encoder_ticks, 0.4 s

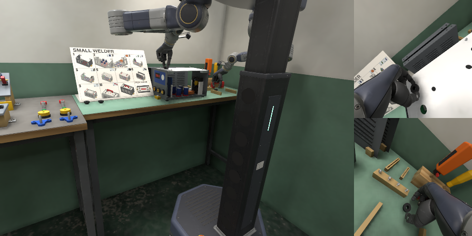R joints 83 68 -104 96 51 -45 26, 488 -367 859, 0 0 -100, 100 -1 0, 23, tips 15 20 124, 16 73 125, 6 44 74, -9 40 66, -21 39 59. L joints 37 85 -88 115 50 -85 78, 466 91 1006, 0 0 -100, -100 1 0, 11, tips 15 -29 124, 15 -65 125, 7 -45 63, -10 -43 56, -22 -42 50. Torso joints 601. Base. Camera -550 689 1104, 78 -53 -34, -55 -83 5
2988,2827,864,3140,2629,1539,2347,23,15,20,124,16,73,125,6,44,74,-9,40,66,-21,39,59,2467,3012,1042,3358,2613,1075,2934,11,15,-29,124,15,-65,125,7,-45,63,-10,-43,56,-22,-42,50,601,0,0,2048

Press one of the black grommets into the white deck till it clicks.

2988,2827,864,3139,2630,1539,2347,24,15,20,124,15,73,125,6,44,74,-9,40,66,-21,39,59,2466,3010,1039,3357,2609,1077,2936,13,15,-27,124,15,-68,125,7,-45,63,-10,-43,56,-22,-42,50,601,0,0,2048
